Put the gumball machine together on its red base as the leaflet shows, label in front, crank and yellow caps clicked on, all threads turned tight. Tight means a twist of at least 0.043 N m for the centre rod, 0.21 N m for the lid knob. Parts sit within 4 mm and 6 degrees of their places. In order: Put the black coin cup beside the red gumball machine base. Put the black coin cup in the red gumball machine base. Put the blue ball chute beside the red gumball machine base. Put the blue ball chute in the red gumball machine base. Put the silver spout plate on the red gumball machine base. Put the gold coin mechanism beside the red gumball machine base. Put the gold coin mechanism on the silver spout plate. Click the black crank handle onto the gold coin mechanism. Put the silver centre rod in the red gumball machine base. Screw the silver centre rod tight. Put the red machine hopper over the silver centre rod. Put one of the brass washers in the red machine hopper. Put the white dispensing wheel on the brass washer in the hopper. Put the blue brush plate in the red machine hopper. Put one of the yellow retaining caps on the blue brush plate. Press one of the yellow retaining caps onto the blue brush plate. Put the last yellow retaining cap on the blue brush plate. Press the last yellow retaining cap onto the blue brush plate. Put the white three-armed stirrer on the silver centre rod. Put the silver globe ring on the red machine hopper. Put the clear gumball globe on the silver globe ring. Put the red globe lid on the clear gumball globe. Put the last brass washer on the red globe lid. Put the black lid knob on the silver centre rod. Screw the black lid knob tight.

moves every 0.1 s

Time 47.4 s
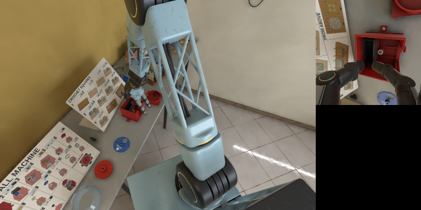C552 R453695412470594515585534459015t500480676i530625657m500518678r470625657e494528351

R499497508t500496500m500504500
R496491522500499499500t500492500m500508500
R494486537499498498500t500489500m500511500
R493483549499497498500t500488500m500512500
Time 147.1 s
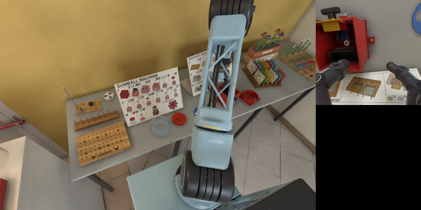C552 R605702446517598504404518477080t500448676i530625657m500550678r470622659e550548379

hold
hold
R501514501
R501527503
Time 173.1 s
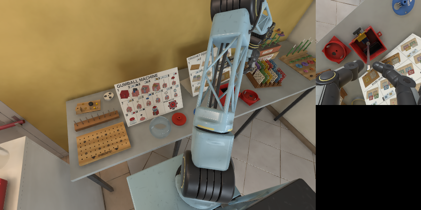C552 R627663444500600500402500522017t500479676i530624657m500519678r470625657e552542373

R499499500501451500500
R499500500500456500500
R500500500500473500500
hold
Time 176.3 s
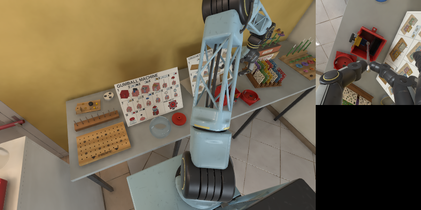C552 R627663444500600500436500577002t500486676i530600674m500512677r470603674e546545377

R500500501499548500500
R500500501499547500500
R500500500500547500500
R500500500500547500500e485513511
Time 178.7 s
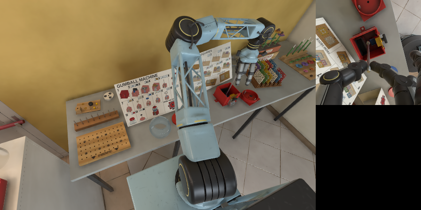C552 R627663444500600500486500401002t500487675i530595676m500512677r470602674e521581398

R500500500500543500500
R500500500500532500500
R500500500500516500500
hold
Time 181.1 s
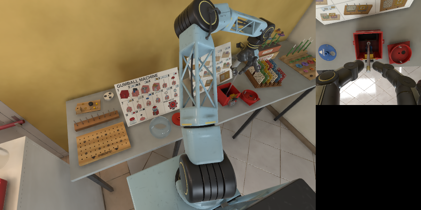C552 R627664444500600500593500536017t500479676i530624657m500519678r470620661e530561389

R500499499500455500500
R499500500500454500500r500505496
R500500500501453500500r500504496e512486491
R501499500500453500500r500502498
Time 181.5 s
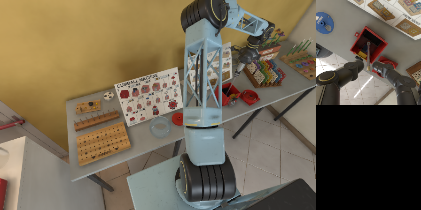C552 R627664444500600500552500586017t500479676i530624657m500519678r470624658e535555386

R499499500500454500500
R499499500500454500500e514487490
R500499499500453500500
R500500500500452500500e514488490
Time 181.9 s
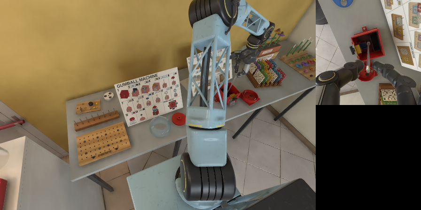C552 R626663444500600500487500599017t500479676i530624657m500519678r470625656e540550381

R500500501501452501500
R500500500501452501500e515489490
R501499500500452500500
R499499500500451500500
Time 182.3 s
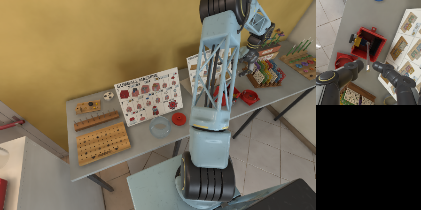C552 R626664445500600500426500567017t500479676i530624657m500519678r470625656e546545377

R500499500500451500500
R501499499501451500500e515491489
R500500500501452500500
R499500500500452500500
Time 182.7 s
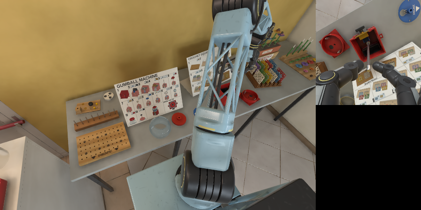C552 R627664444500600500400500503017t500479676i530624657m500519678r470625656e553541372

R500500500500457500500
R500499500500475500500
R499499500500492500500
hold
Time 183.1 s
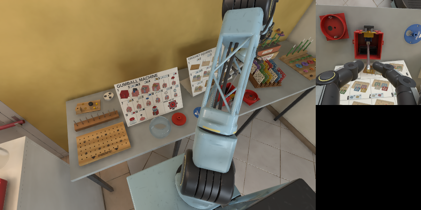C552 R626663445500600500407500464017t500479676i530624657m500519678r470625656e557539370

hold
Rt500503500m500498500
Rt500505500m500496500
R500500500t500505500m500496500
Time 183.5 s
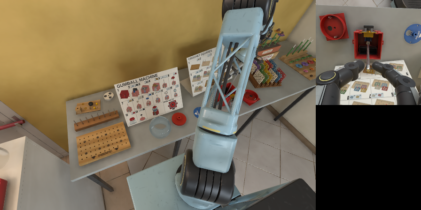C552 R626663444500600500407500464014t500481676i530624657m500517678r470625656e557539370

Rt500505500m500496500
Rt500505500m500495500
Rt500505500
Rt500500499m500499500
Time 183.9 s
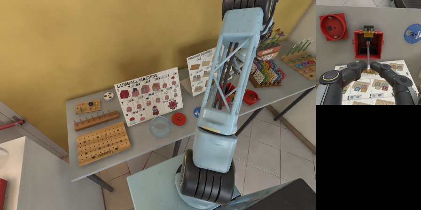C552 R627663445500600500406500465005t500485676i530624657m500513678r470625656e557540370

Rt500504498i500499501m500494497r500498502
Rt500509496i500495504m500487494r500493506
Rt500513494i500493506m500482491
R500500500500505500500i500492506m500483492r500493506
R500499500500523500500i500492506r500492506e490503506
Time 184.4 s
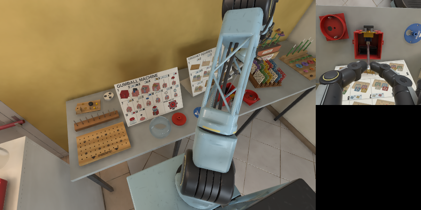C552 R627664445500600500406500467002t500486675i530618662m500512677r470619662e557540370

R499499500500540500500t500512495i500492506r500492506
R499499500500547500500i500492505r500492506
R499499499500548500500i500492505r500492505e482508511
R499500500500549500500i500492505r500493504
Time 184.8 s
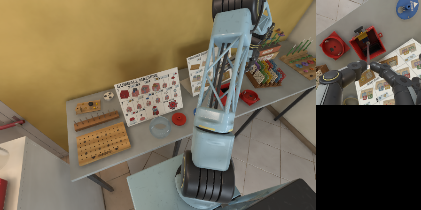C552 R627664445500600500404500528002t500486675i530608669m500512677r470609669e551543374

R498500500500549500500i500492504r500497502
R499500500500548500500i500492504r500495503e483510511
R499500500499548500500i500493504
R498500500499548500500r500497501
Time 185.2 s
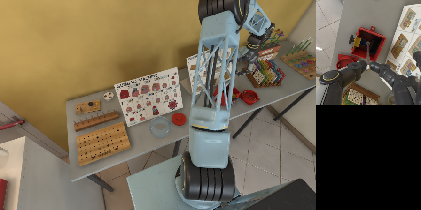C552 R627664445500600500444500583002t500486675i530599674m500511677r470603673e544547379

R498500500499548500500i500495503r500499500e484512511
R498500500500547500500r500498501
R498500500500547500500r500496502e484514511
R499500500500547500500
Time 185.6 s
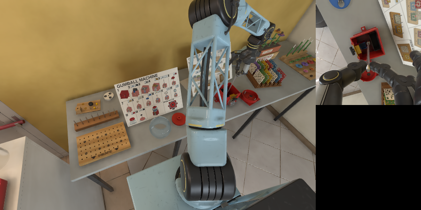C552 R627664444500600500510500600002t500486675i530595676m500511677r470600674e538552383

R498500501499546500500
R498500501499546500500e487515511
R499500501500546500500r500498501
R498500501500547500500e487516510
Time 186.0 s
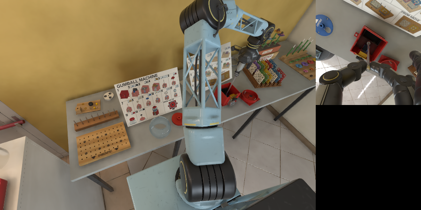C552 R627664444500600500569500572002t500486675i530595676m500511677r470598675e533558387

R499500501500547500500
R499500501500546500500
R499500501500546500500e490516509
R499500501500546500500
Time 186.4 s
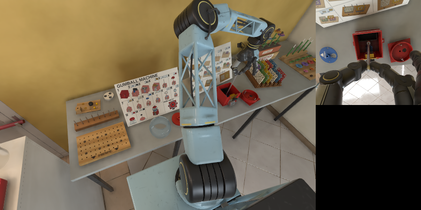C552 R627664444500600500599500513002t500486675i530595676m500512677r470596676e528564391

R499500502500545500500
R500500501500545500500e493516508
R500500501500545500500
R500500501500545500500e494517508
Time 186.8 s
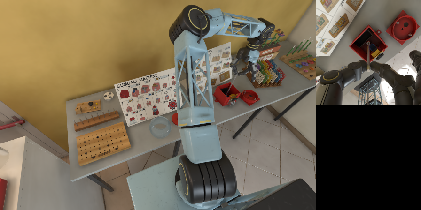C552 R626664444500600500587500450002t500487675i530595676m500512677r470596676e525570394

R501500501500545500500
R501500501500545500500e496515507
R501500501500544500500
R501500500500544500500e496516507
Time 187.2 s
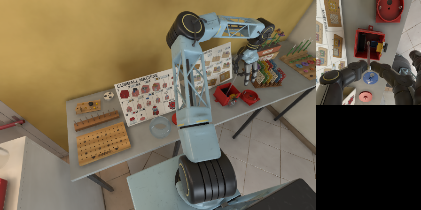C552 R626664445500600500539500408002t500487675i530595676m500512677r470596676e522576397

R501500500500545500500
R501500500500545500500e497515506
R501500500500544500500
R501500500500544500500e499514505
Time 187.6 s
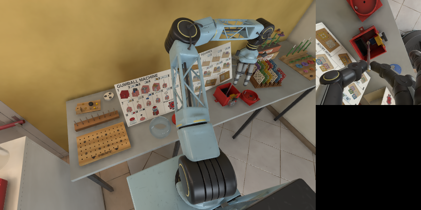C552 R626664445500600500477500403002t500487675i530595676m500512677r470596676e520582399

R501500500500538500500
R501500499500522500500
R501500499
R501500499500501500500
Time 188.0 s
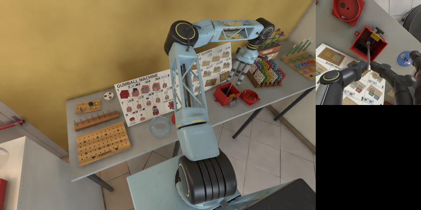C552 R626664445500600500444500417002t500487675i530595676m500512677r470596676e520585400

hold
hold
R500500500500490500500t500507497m500488495
R500500500500479500500t500502499m500497499e502496499
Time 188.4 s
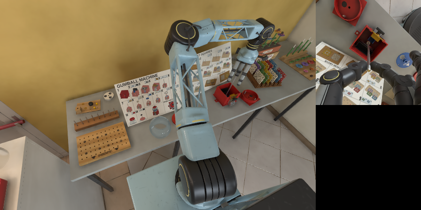C552 R626664445500600500451500413003t500487675i530595676m500513677r470596676e520584400

R500500499500468500500t500499500m500501500
R500500499500461500500e504490497
R500500500500457501500t500499500
R500500500500456500500t500499500m500501500e504488496
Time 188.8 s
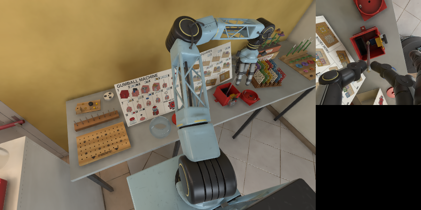C552 R626664445500600500505500400006t500485676i530595676m500514678r470596676e521580398

R500500500501456500500t500496500m500504500
R499500499501456500500t500495500m500504500e505488496
R500499500500456500500i500504498m500503500r500504498
R500500500500455500500t500497500i500516491r500516491
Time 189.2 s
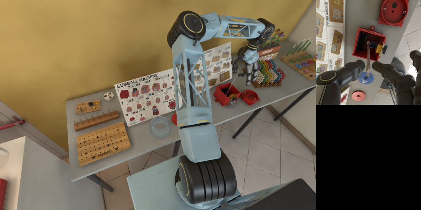C552 R626664445500600500564500423015t500480676i530596675m500518678r470598675e523575396

R500499501500455500500i500520489r500520487e506486494
R500499499501455500500i500520488r500520486
R499500500501455500500t500499500i500515489m500501500r500513490e506485493
R499499500500455500500i500509492r500509493
